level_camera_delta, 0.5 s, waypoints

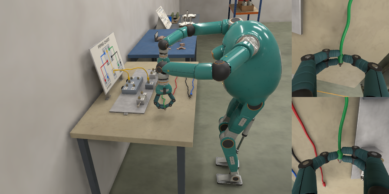R 77 705 1627, -2 100 9, -98 -4 20, 6, tips 0 -13 129, 12 10 130, -12 10 131. L 49 702 1155, -1 100 -8, 100 2 8, 5, tips 0 13 129, 12 -8 131, -12 -11 131. Base. Camera 1604, -4 48 88, 100 8 0

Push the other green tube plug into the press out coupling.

R502452525462538514494t500515489i500487493m500485491 L504445614541454513495t500484489i500514492m500514492 B499500500
